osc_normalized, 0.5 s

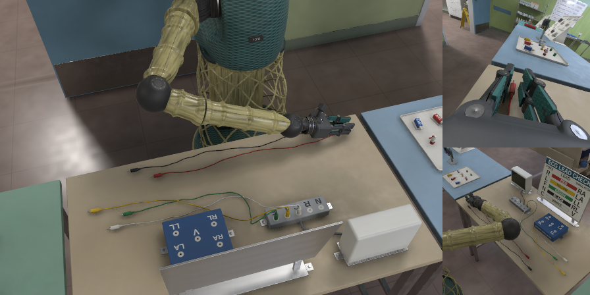R 610 231 41, -5 95 -30, 100 5 0, 20. Camera 1608 -418 1275, -63 12 -77, 21 98 -3

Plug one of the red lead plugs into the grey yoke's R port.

[-0.001, -0.002, -0.072, 0.000, 0.000, 0.000, 0.68]
